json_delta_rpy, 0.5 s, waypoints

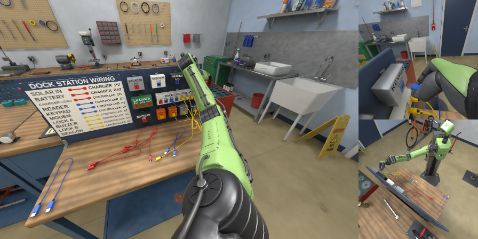R 378 -792 330, 40 -49 -77, -75 -66 3, 4, tips 18 33 124, 16 58 126, 7 45 62, -10 44 56. Base. Head -60 36. Camera 94 -76 580, 41 -70 -58, -86 -50 0

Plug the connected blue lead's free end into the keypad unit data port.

{"arm": {"position": {"x": 0.0, "y": 0.0, "z": -28.0}, "grip": 0.00, "thumb": {"thumb_x": -0.9, "thumb_y": 13.7, "thumb_z": -4.3}, "index": {"index_x": 2.4, "index_y": -15.5, "index_z": -5.9}, "middle": {"middle_x": 0.0, "middle_y": 0.0, "middle_z": 0.1}, "ring": {"ring_x": 0.0, "ring_y": 0.0, "ring_z": 0.1}}, "base": {"forward": 0.1, "left": 0.0, "turn_left": 0.0}}
